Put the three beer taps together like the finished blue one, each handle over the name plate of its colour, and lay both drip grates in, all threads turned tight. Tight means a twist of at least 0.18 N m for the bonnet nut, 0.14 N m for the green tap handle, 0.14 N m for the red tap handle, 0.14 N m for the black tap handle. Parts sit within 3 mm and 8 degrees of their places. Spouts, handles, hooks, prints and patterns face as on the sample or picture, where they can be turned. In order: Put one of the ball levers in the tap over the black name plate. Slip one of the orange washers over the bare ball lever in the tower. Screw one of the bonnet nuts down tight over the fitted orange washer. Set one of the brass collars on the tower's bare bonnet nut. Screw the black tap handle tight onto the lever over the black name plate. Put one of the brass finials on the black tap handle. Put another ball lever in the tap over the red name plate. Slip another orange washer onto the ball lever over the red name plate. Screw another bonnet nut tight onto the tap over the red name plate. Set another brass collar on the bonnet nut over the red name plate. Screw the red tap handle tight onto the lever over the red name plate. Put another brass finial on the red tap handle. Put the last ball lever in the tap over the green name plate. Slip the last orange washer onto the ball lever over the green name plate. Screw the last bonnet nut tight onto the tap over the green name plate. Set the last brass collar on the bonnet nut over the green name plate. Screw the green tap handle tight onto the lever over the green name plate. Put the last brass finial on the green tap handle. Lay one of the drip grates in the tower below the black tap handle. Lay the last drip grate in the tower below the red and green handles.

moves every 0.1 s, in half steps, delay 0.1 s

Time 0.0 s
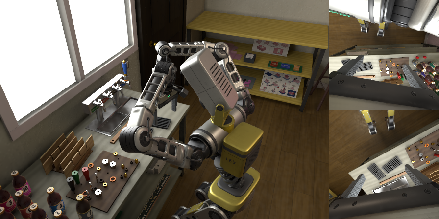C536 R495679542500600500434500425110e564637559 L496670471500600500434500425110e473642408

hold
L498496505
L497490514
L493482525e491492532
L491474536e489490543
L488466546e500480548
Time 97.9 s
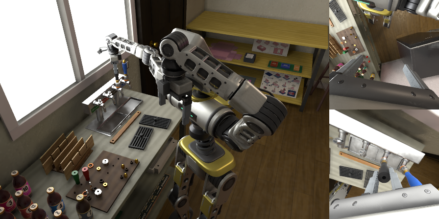C536 R418702632500600500492500600028e477657592 L503622414500600500556500417110e559601384

R497506499500612500500
R498506501498612501500
R497506499498614501500e500508500
R497506499500614500500
R497506499500612500500
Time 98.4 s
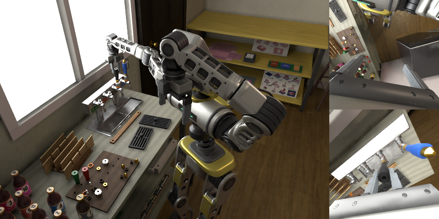C536 R418703632501600500582499558028e476658592 L503622415500600500556500417110e559601384

R497506499498612501500
R496506500499612503500e500510500 Le502500499
R496506500498612501500
R496506500498612501500
R498506501501612502500
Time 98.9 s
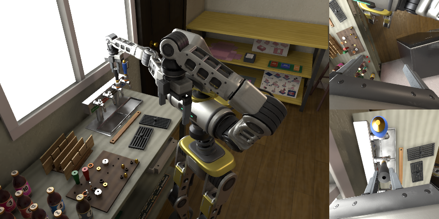C536 R418703632501600500592499460028e476659592 L503622414500600500556500417110e559601384

R498506501501612502500e503506503
R496506502498612501500
R496506502498612501500
R498506501500612500500e503510501 Le500498500
R498506501501606502500
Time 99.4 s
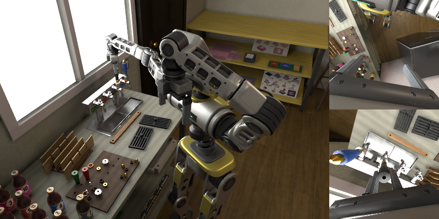C536 R418703632501600500513500401028e476660592 L503622414500600500556500417110e559601384

R498506501501576502500
R498506501498540501511
R498506501498516501500
hold
hold
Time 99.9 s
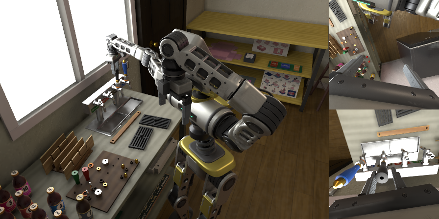C536 R418703632500600500467500405039e476661592 L503622415500600500556500417110e559601384

R498506501
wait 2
R498506501500456500500
R498504501500410500500
R502498499500392500500e501498502
R502498499500388500500
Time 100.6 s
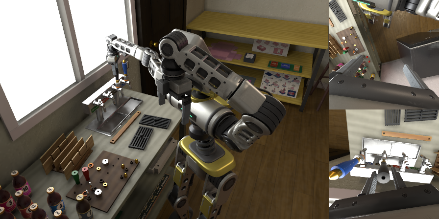C536 R417704632500600500500500400039e476660592 L503622415500600500556500417110e559601384

R500500500500388500500
R498500501500390500500e498498501
R500498500500390500500
R500500500500388500500
R500500500500388500500e498498501
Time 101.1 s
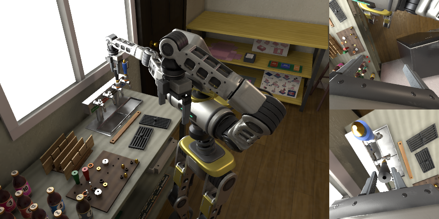C536 R418703632500600500586500449039e476660592 L503622415500600500556500417110e559601384

R500500500500388500500
R500500500500388500500
R500500500500390500500e498500501
R500498500500390500500
R500500500500388500500
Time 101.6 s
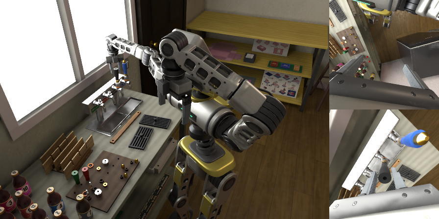C536 R418703632501600500587500550039e476659592 L503622415500600500556500417110e559601384

R500500500500388500500
R500500500500390500500e498502501
R500498500500390500500
R500500500500388500500
R500500500500388500500
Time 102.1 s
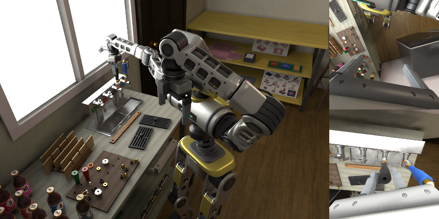C536 R418703632501600500501500600039e476658592 L503622415500600500556500417110e559601384

R500500500500390500500e503502501
R500500500498390501500
R500500500498388501500
R501500502500388500500
R500498500500390500500e497502499
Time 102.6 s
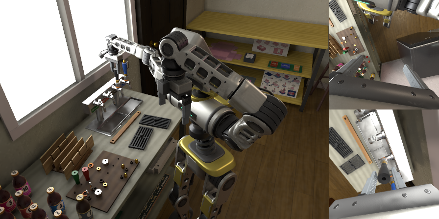C536 R418703632500600500414500550039e477657592 L503622415500600500556500417110e559600384

R500500500500390500500
R498500501500388500500
R500500500500388500500
R500500500501396502500e505502502
R500500500501436502500
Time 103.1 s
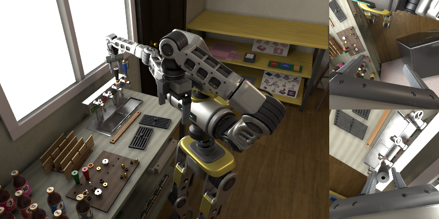C536 R418703632500600500413500450039e476657592 L503622415500600500556500417110e559601384

R500500500500478500500
hold
R500500500500500500461
hold
hold
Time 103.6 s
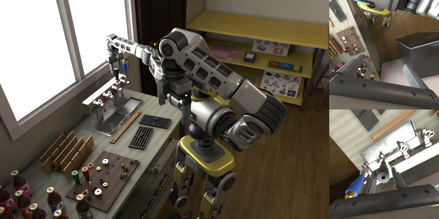C536 R418703632500600500431500428039e477657592 L503622415500600500556500417110e559600384

hold
hold
hold
R500500500500546500500
R500500500500592500500
R500500500500608500500e500504500
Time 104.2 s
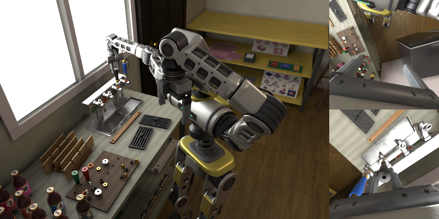C536 R418703632500600500411500455029e477657592 L503622415500600500556500417110e559600384

R500500500500610500500
R500500500498610501500
R499500498498610501500
R499500498498610501500e498506501
R499500498498610501500
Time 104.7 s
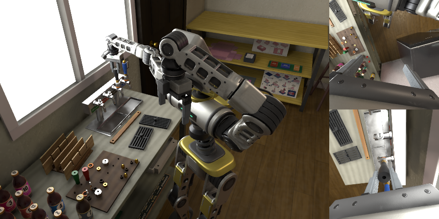C536 R418703632500600501415500553029e477657592 L503622415500600500556500417110e559601384

R497500499498610501500
R499500498500608500500
R499500498500608500500e500506500
R497500499498610501500
R497500499498610501500
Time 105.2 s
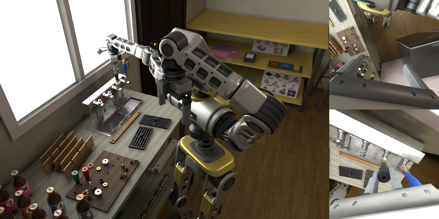C536 R418703632501600500502500600029e476658592 L503622415500600500556500417110e559600384

R497500499499610503500
R499502498499610503500e503510503
R499502498499610503500
R497502499500610500500
R497502499498610501500
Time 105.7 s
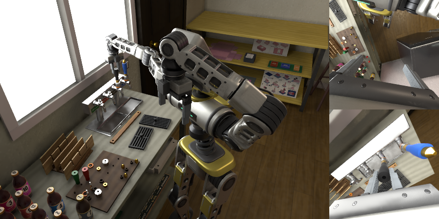C536 R418703632501600500581499558029e476659592 L503622415500600500556500417110e559601384

R497502499499610503500e501506502
R497502499499610503500
R497502499499608503500
R497502499499608503500
R497502499499610503500e501506502
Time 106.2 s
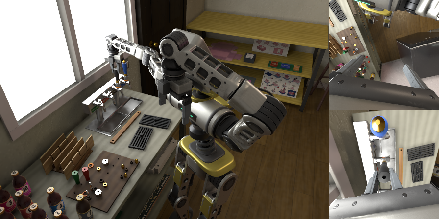C536 R418703632501600500592499460029e476659592 L503622415500600500556500417110e559601384

R496502500499610503500
R496502502499610503500
R496502502501610502500e500508500 Le500498500
R498502501501610502500
R498502501501604502500
